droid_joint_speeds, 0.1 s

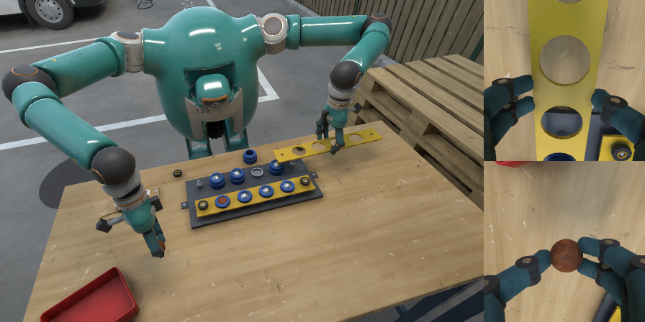R joints 99 60 -91 84 97 -66 -150, 583 -221 937, 19 7 -98, -95 -24 -20, 22, tips 0 -19 144, 12 20 146, -12 19 146. L joints 61 86 -49 123 -88 87 52, 367 320 937, -2 1 -100, 100 0 -2, 52, tips 0 34 145, 12 -35 146, -12 -35 146. Torso joints 473. Base. Camera 924 -73 1493, -70 14 -70, 24 97 -5

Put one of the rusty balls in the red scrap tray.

[-0.22, 0.05, 0.11, -0.72, 0.30, 0.15, 1.03, 0.94, 0.000, 0.000, 0.000, 0.000, 0.000, -0.010, 0.000, 0.000, 0.000, -0.01, -0.01, -0.01, -0.01, -0.01, 0.00, -0.01, 0.71, 0.000, 0.000, 0.000, 0.000, 0.000, 0.000, 0.000, 0.000, 0.000, 0.003, 0.000, 0.000, 0.00]
